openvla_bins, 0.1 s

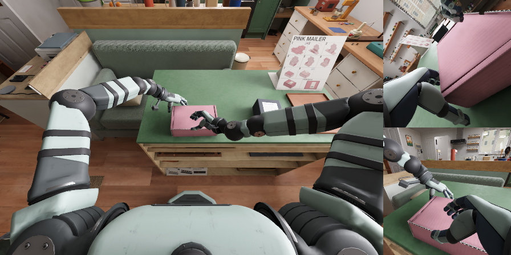R 5 -21 579, -76 32 56, 0 -87 49, 47, tips 13 9 104, 18 69 105, 3 69 106, -11 70 102. L -78 -105 721, 10 52 85, -97 26 -4, 81, tips 12 10 103, 18 -89 104, 3 -90 105, -11 -90 102. Base. Head 0 57. Camera 1442, 0 -54 -84

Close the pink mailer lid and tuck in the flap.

127 129 128 128 128 128 149 128 128 128 128 128 128 128 128 128 128 128 128 128 128 127 128 128 128 255 128 128 128 128 128 128 128 128 128 128 128 128 128 128 128 128 128
